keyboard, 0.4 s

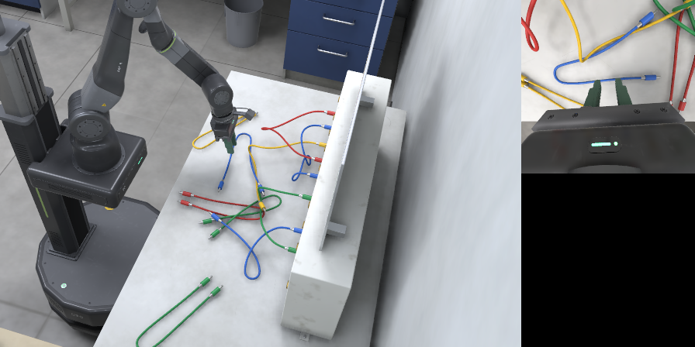R -12 1308 1221, 21 98 -4, -20 0 -98, 26. Base. Camera 2190, 5 76 65, 100 -6 0

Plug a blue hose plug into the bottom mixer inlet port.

> a8 f4 s36 k1 e29 l3
